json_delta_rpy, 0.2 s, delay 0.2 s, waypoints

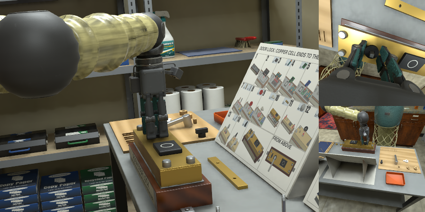R 621 -162 102, 0 0 -100, 8 -100 0, 39. Camera 510 -1206 381, 12 97 -21, 99 -14 -8

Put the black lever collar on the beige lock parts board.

{"arm": {"position": {"x": 0.6, "y": 0.3, "z": 0.2}, "grip": 0.00}}
